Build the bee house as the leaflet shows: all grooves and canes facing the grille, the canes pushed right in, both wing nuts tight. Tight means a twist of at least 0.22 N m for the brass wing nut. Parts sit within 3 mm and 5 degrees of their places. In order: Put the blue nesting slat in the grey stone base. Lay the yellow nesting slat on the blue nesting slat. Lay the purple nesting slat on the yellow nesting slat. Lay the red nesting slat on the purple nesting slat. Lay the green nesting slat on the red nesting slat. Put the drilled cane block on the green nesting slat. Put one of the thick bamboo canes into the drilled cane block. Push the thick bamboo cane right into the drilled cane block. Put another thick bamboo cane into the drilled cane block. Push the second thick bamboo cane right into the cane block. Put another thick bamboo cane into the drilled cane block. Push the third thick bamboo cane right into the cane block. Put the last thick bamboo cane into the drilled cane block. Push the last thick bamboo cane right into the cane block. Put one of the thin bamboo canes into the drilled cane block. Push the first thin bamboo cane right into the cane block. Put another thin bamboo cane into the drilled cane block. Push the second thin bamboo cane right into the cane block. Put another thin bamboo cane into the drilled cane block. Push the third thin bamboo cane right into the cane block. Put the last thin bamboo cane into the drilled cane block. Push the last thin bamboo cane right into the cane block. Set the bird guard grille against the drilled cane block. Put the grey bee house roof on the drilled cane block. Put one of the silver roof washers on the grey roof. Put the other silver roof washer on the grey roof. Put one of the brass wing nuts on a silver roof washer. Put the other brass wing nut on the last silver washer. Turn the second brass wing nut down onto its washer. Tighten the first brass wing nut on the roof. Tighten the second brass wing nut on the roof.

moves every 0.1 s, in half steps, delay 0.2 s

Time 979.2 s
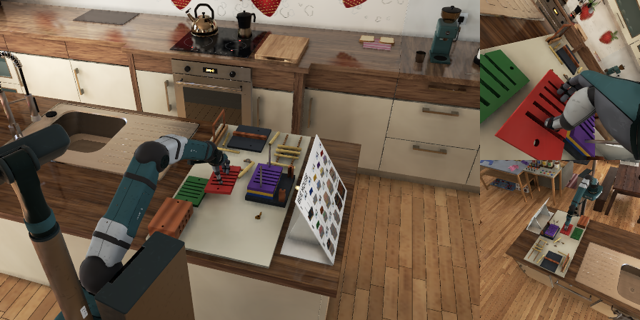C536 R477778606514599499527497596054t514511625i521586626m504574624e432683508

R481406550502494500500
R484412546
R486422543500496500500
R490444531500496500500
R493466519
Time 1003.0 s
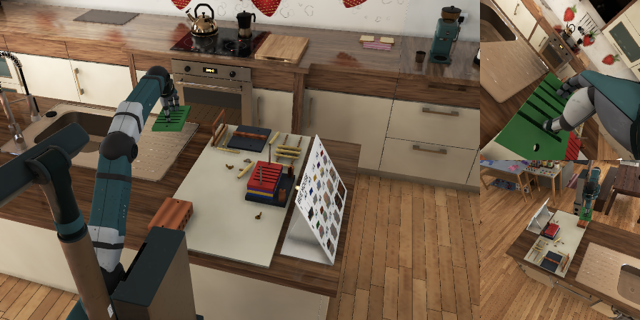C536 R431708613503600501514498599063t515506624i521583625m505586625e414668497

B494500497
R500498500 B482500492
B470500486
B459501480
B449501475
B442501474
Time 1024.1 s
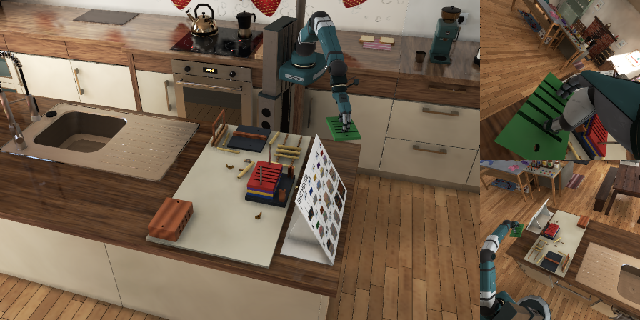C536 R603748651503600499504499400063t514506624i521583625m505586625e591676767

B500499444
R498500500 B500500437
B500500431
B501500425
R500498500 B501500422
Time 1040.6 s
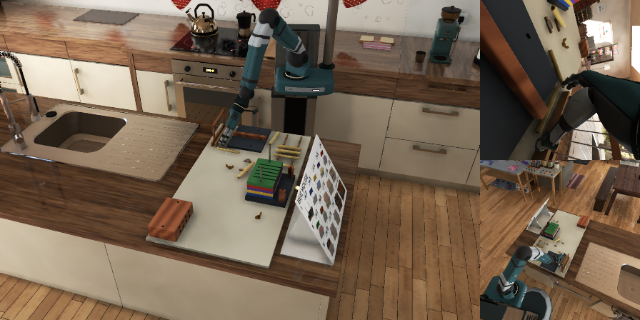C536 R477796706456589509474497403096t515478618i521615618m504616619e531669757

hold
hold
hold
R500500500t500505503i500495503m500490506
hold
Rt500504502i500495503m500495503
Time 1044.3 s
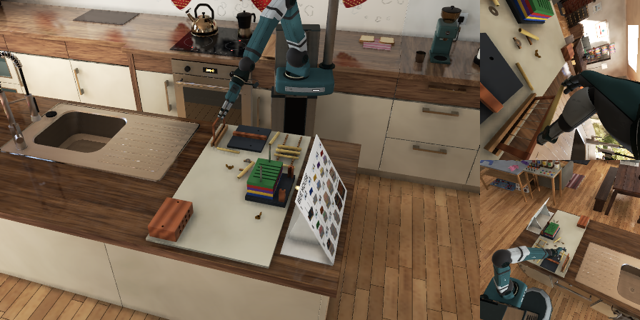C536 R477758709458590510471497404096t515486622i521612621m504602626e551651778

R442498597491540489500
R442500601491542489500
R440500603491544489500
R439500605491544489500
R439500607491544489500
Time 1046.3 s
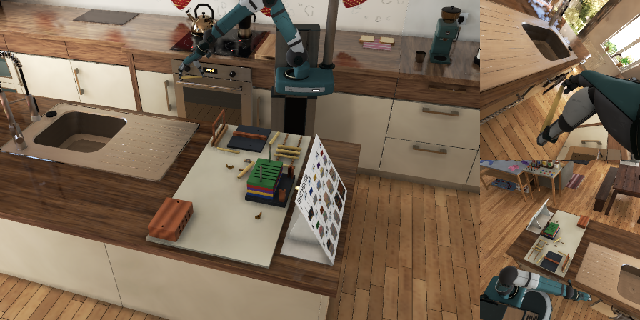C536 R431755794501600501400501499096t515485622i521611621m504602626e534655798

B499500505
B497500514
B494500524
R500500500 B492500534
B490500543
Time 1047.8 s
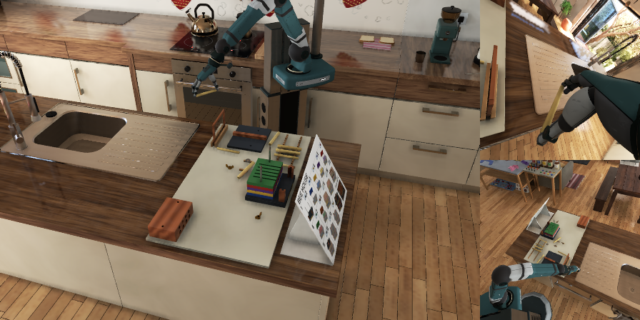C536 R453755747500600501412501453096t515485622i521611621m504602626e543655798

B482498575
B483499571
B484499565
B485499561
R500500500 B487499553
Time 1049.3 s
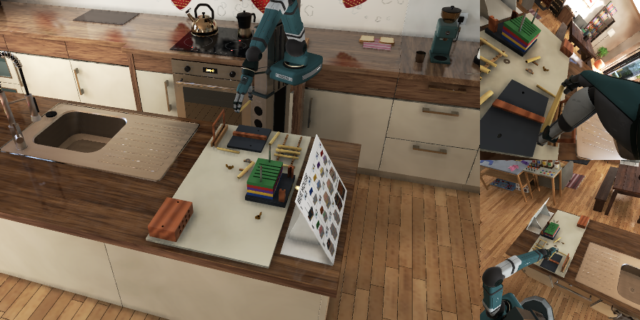C536 R503755710499600501448500414096t515485622i521611621m504602626e554655800

B546503570
R504500499 B550503575
B552504577
B552504577
B550504574
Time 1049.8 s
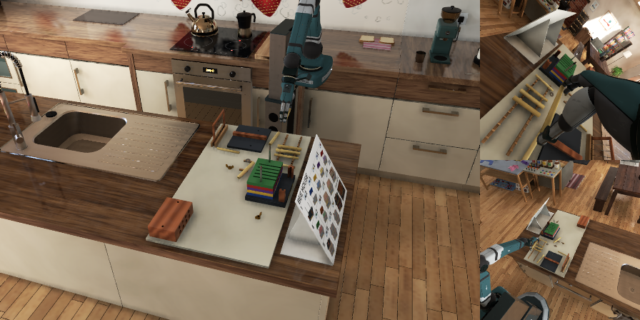C536 R556755688499600501470501405096t515485622i521611621m504602626e581655788

B547503568
B541503560
B534502549
R498498502 B525502535
R496498501 B515501521
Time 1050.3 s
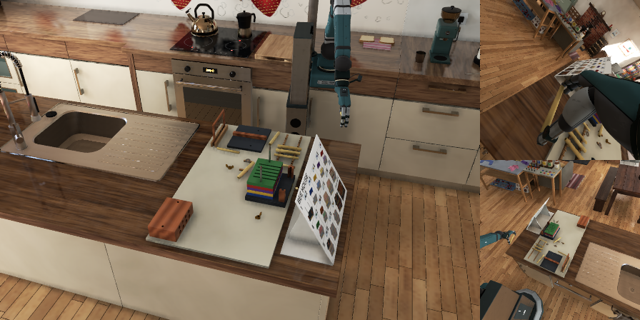C536 R616755678499600501495501400096t515485622i521611621m504602626e616655782

R496500499 B507501507
B505501496
B510501488
B519501481
B527500473
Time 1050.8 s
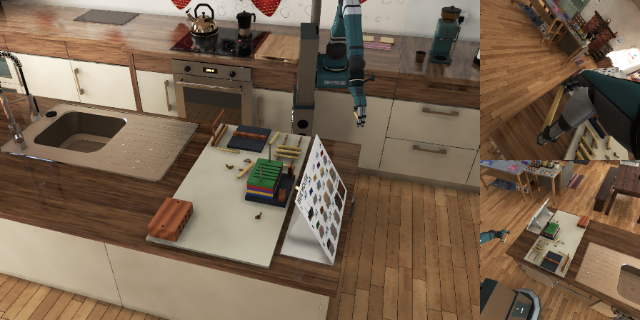C536 R628755678499600500500500400096t515485622i521611621m504602626e627655781

R502500500 B534500465
R496500499 B540499459
B546499454
B552498449
B558498444
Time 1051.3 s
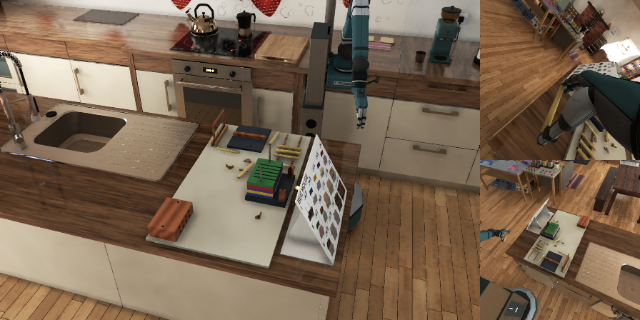C536 R629755674499600501488500401096t515485622i521611621m504602626e638655778

B562497439
B566496434
R498500500500502500500 B569496432
B571495432
B572495430
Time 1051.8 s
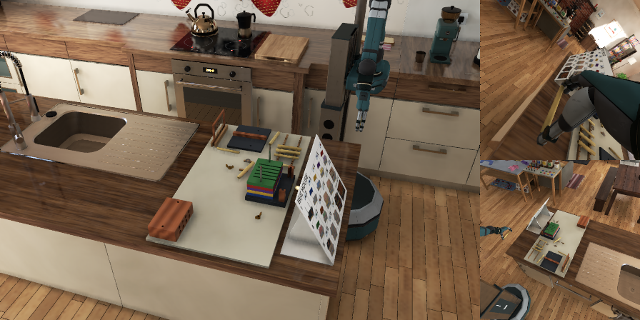C536 R629755667499600501467500406096t515485622i521611621m504602626e659655767

R500500498500500500500 B572495431
B572495432
B571495433
B570495435
B566495439
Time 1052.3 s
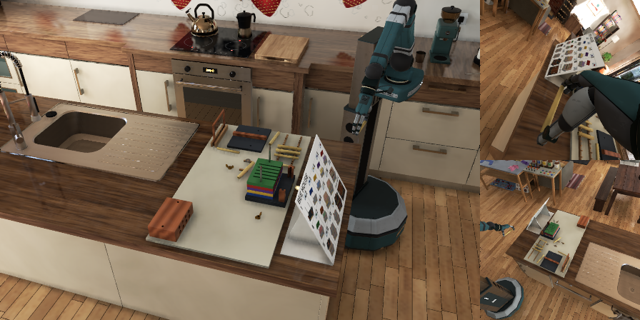C536 R627755660499600501446500416096t515485622i521611621m504602626e682655748

B563496443
B559496448
B554497452
B548497457
B542498463
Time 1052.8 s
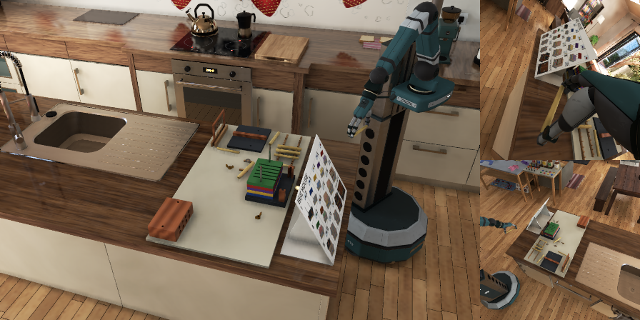C536 R624755652500600501426500432096t515485622i521611621m504602626e697655726

R500500502 B535498469
B528498475
B521499482
R500500500 B513499490
B506499494
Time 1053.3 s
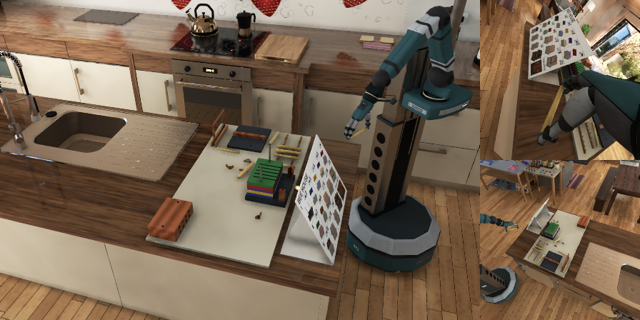C536 R622755648500600501418500442096t515485622i521611621m504602626e704655711

B504499494
B509499489
B517499481
B526498476
R500500498 B533498471
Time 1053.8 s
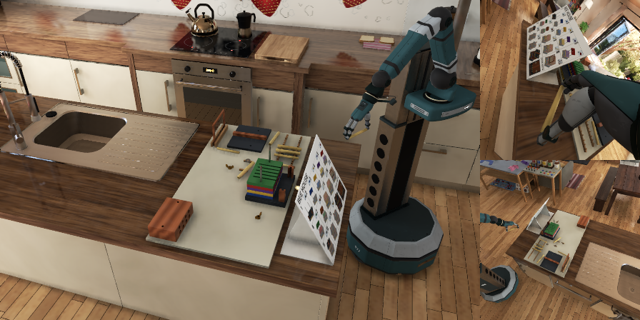C536 R621755648500600501417500445096t515485622i521611621m504602626e706655707

B540498467
R500500500 B546498461
R500500500 B552497454
B557497448
B561497445
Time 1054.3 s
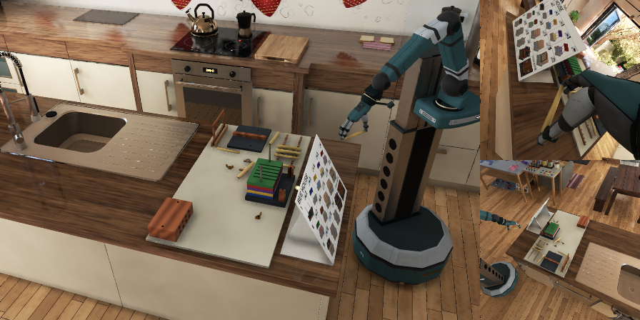C536 R617755645500600501410500457096t515485622i521611621m504602626e709655693

B565497441
B568496437
R498500500 B571496434
B572496433
B571496433
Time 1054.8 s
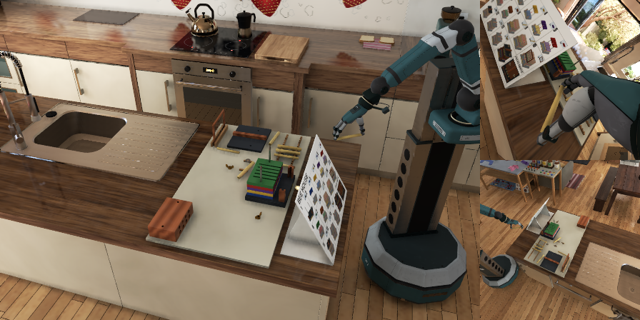C536 R611755642500600501403500477096t515485622i521611621m504602626e711655668

R500500502 B571496432
B570496433
B567496435
B564496438
B561497443
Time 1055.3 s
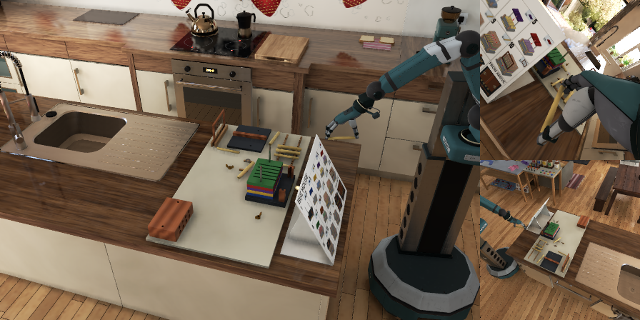C536 R603755639500600501400500503096t515485622i521611621m504602626e706655639

B557497447
B551497451
B545498457
R500500502 B538498465
B531499471
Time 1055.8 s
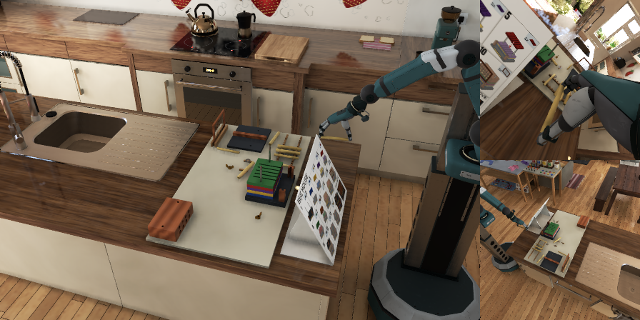C536 R596755639501600501403500525096t515485622i521611621m504602626e696655616

B524499479
B517499487
R500500500 B509500493
hold
hold
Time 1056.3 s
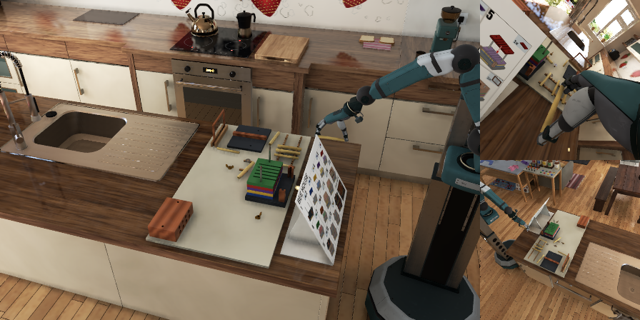C536 R592755639501600501406500535096t515485622i521611621m504602626e690655606

hold
hold
hold
hold
hold
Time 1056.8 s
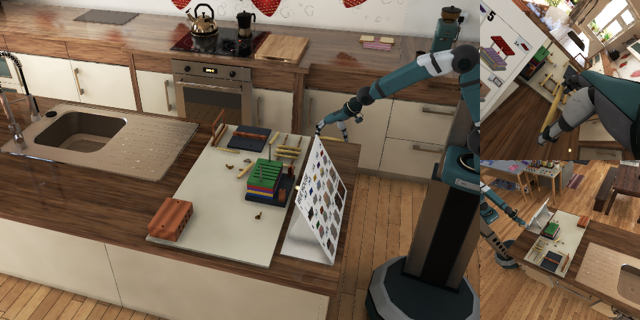C536 R592755639501600501406500535096t515485622i521611621m504602626e689655606

hold
hold
R492508503
R479516509
R457532516
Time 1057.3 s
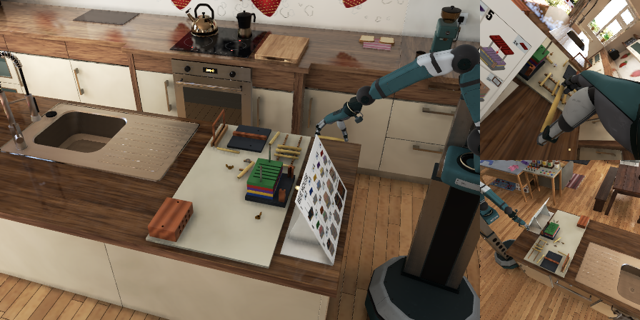C536 R592755639501600501406500535096t515485622i521611621m504602626e689655606

R440548522
R428558527
R421564530
R419566531
R417564531
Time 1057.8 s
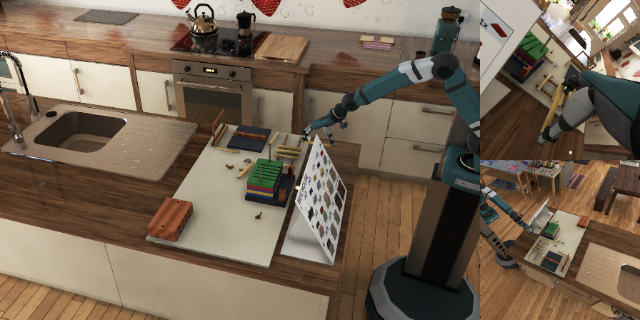C536 R577766645501600500406501535096t515485622i521611621m504602626e676664611

R417564531
R419564529
R424560528
R434554525
R453538520
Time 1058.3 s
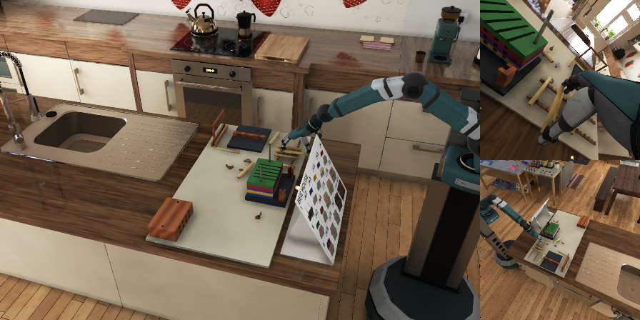C536 R555784653502600500406502535096t515485622i521611621m504602626e657686618

R470524512
R485510506
hold
hold
hold
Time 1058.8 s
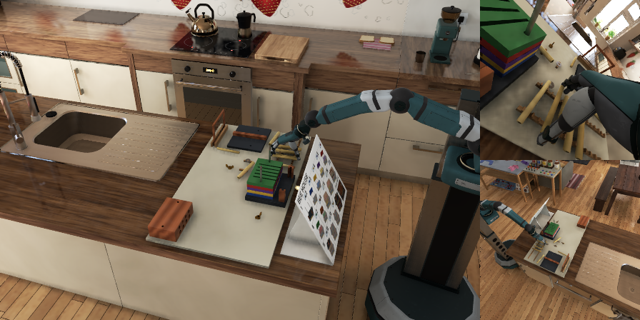C536 R546791657501600500406501535096t515485622i521611621m504602626e649703621

R500506498
R500512498502498500500
R500516498
R500518500
R500514500
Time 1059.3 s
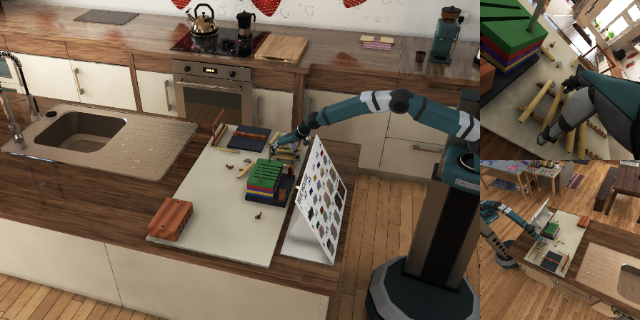C536 R546793657501600501406500534096t515485622i521611621m504602626e649703621

R500510500
R500506500
hold
hold
hold
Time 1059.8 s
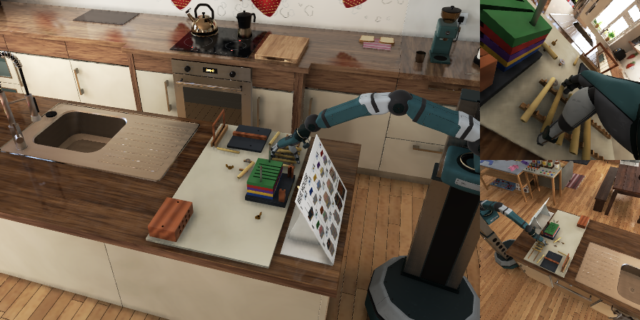C536 R546796657501600501406500534096t515485622i521611621m504602626e649705621

Rt500503501i500495502
Rt499500500i500500501
Rt500498499i500502499m500502500
Rt500495497i500504497m500505499
Rt501491495i500508494m500513494
Rt500494496i500508492
Rt499498499i500504496
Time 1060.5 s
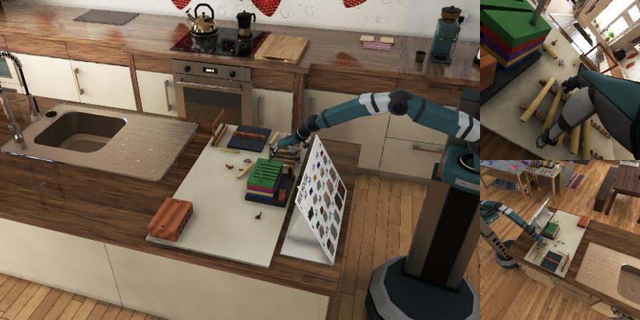C536 R546796657500600501406500534096t514481620i521613621m504606625e649705621

Rt501501500i500498500m500503498
Rt503501501
Rt499501500
Rt499500500
Ri500499500
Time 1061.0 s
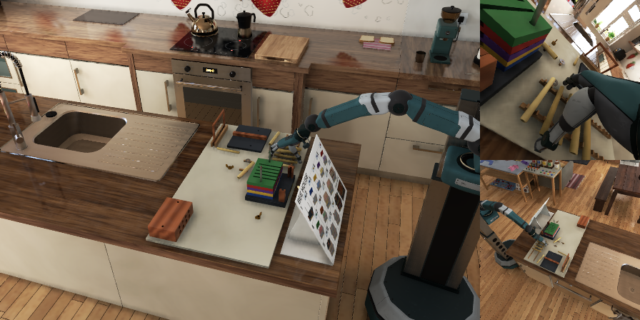C536 R546796657501600501406500534096t516477618i521617618m504616620e649705621

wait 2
R500494500
R500486500
R502474500
R502466498
R500468500
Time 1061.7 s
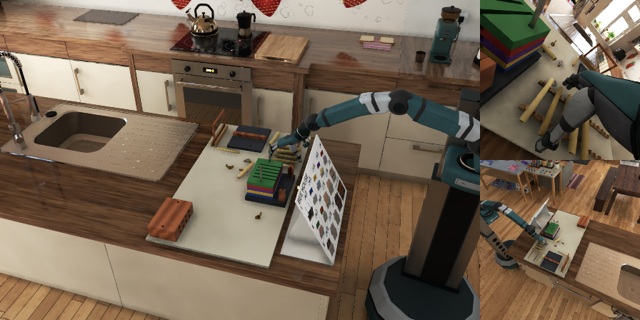C536 R546795657501600501406500534096t515477618i521616618m504616619e649705621

R500480500
R500490500
hold
hold
hold
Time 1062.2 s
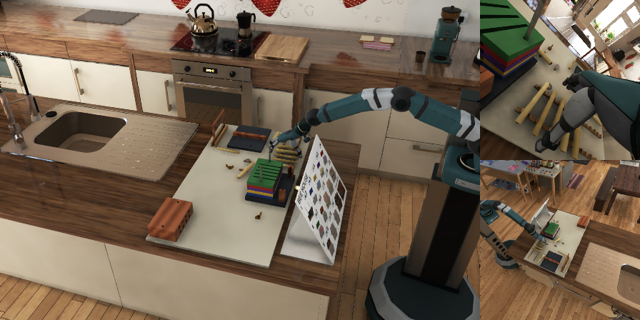C536 R546788657501600501406500534096t515477618i521616618m504616619e650701621

Rt502501501i501491504m500505500
Rt501511505i501486505m500507499
Rt500514506i502486505m500507499
Rt500511505i503487504m500506499
Rt500504502i503485503m500505499
Rt500499500i503485502m500505499
Ri501485501m500505499
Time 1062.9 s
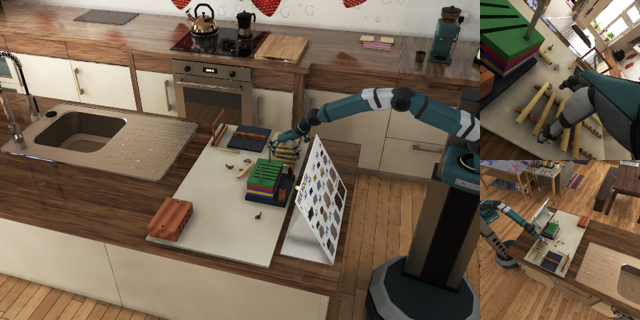C536 R546789657501600501406500534096t515489623i523599624m504624619e650701621

Ri499485500m500505499
Ri498485499m500505499
Ri498486498m500505498
Ri498486497m500505498
Ri498486496m500505498
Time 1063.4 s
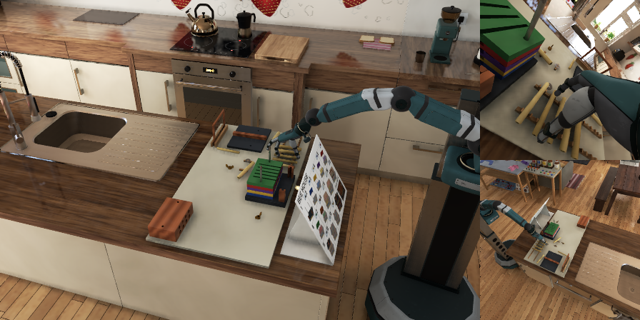C536 R546789657501600501406500534096t515488623i525577626m504632617e650701621

R500498500i498486495
R500486500i499487494m500501499
R500470500i499487494
R500442500i498488493
R500416500i498489492
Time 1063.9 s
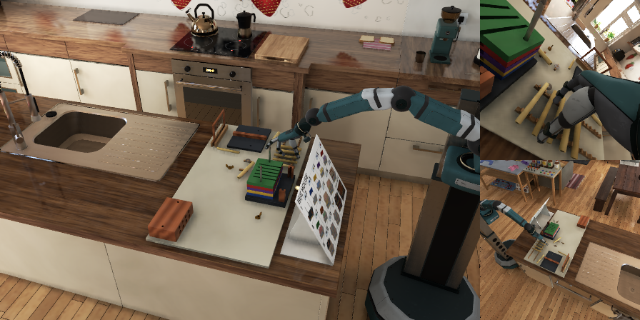C536 R546788657501600501406500534094t515488623i522554620m504640614e650700621

R500398500i499489492
R500390500i500492493
R500386500i499495494
R500386500i499497495
R500386500i499498496
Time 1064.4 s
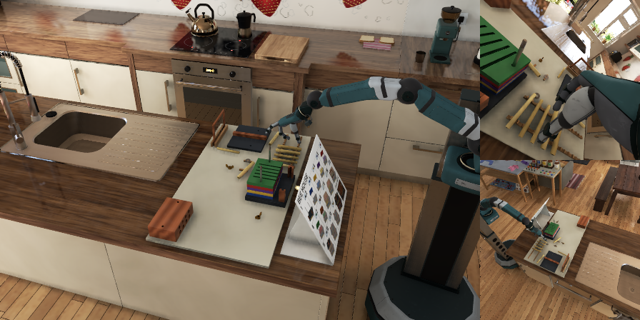C536 R546765657500600502406500534084t515488623i520534608m504639614e654691619

R500388500i500499496
R500388498i500499496
R499394494500498500500i500499496
R493414477502494500500i500499496
R484436455502488498500i500499496
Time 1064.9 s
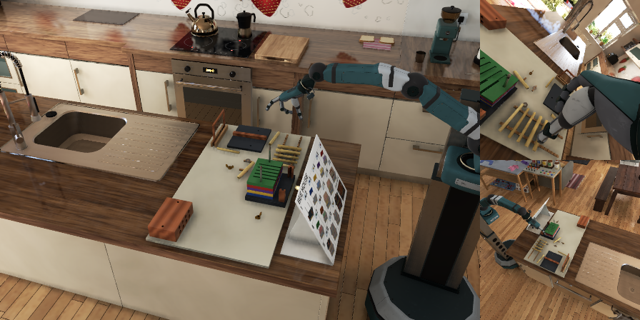C536 R546734657500600501406500534082t515488623i519530600m504639614e657686618

R476462426504482499500i500500496
R469486403506478499500i500500496
R468496391506474501500i500500496
R471500387508474501500i500500496
R475500386508474501500i500500496
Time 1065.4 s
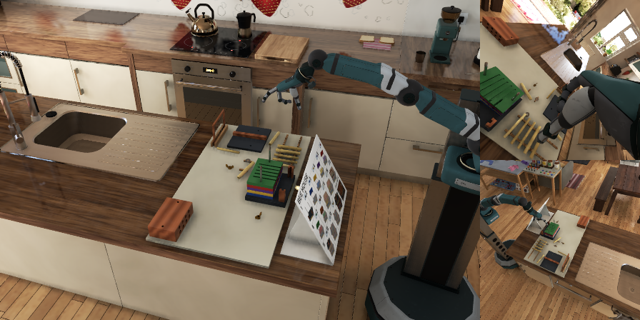C536 R541719642500600505402499521081t515488623i519529593m504639614e652692613

R479500386506474501500i500500496
R483500385506474501500i500500496
R486500383506474501500i500501496
R491498384508474501500i500501496
R494500382508474501500i500501496
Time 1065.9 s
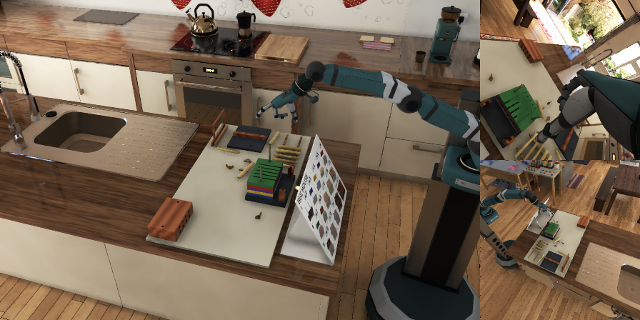C536 R535719616498599511400498499081t515488623i519529587m504639614e650692601

R498500381506474503500i500501496
R502502381506474503500i500501496
R506498384506474503500i500501496
R510500384506474501500i500501496
R512502383508474503500i500502496
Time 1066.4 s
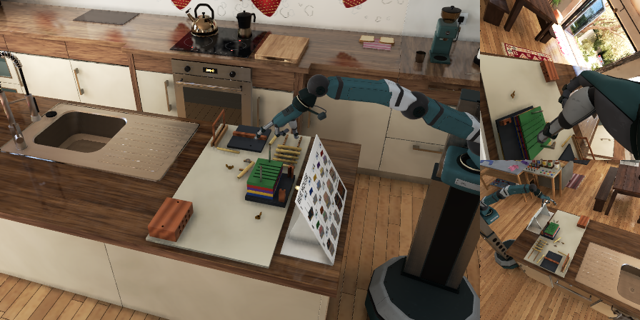C536 R533720585493598517403498475082t515488623i519531580m504639614e650691589

R516500383506474503500i500502497
R522498384506474503500i501502497
R523500386506474503500i501502497
R527500387505474505500i501502497
R531500387505474505500i500502497
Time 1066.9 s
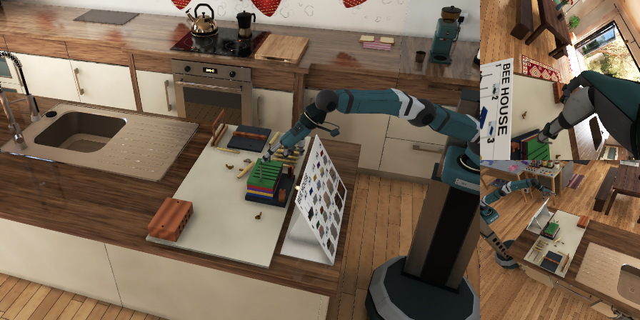C536 R536719555487597521412498452084t515488623i519534574m504639614e651691577

R535500388506474503500i500502497
R537500390506474503500i500502497
R541500392505474505500i500502497
R547500393505474505500i500502497
R551498394505474505500i500503497
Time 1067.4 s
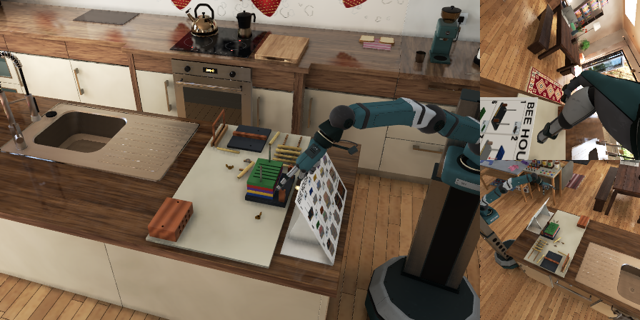C536 R544719522477595522428499430085t515488623i520537568m504639614e655690565

R550500396505476505500
R554500398505476505500i501502498
R558500399505474505500
R562500401505474507500
R563502404503476506500
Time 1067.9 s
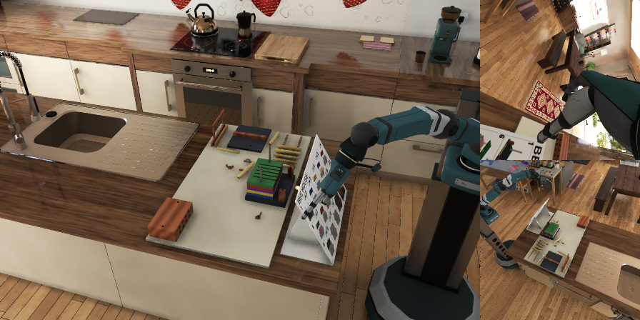C536 R557719495468592521447500415087t515488623i520541564m504639614e661689555

R569500406503476504500
R571500407505474505500
R573502409505474507500
R576502413503476506500
R575508421503478506500
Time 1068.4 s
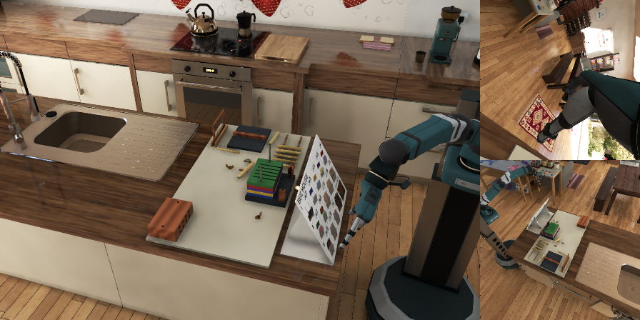C536 R572719472459590517466502406088t515488623i521542563m504639614e668688545

R568522430503480504500
R547552450502486502500
R528578472502492502500
R514596488
R507606495
